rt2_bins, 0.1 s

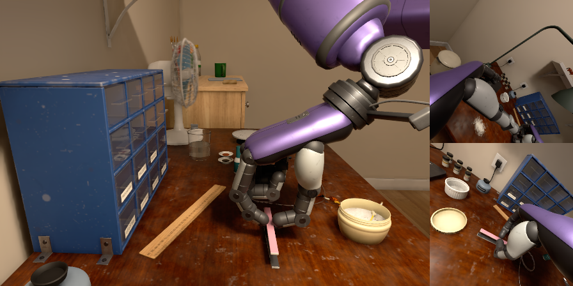R 621 -386 32, 6 -6 -100, 62 -78 9, 0, tips 29 64 196, 31 96 199, 11 77 120, -18 71 107, -38 70 97. L 763 63 261, -6 -99 -10, -96 3 29, 168, tips 26 18 216, 37 -182 218, 7 -183 219, -22 -184 213, -49 -181 180. Camera 1014 -103 338, -64 -71 -29, -74 67 0

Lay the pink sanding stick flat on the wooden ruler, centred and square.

0 128 128 128 128 128 128 255 128 128 128 128 128 128 128 128 128 128 128 128 128 128 128 128 128 128 128 128 128 0 128 128 128 128 128 128 128 128 128 128 128 128 128 128 128
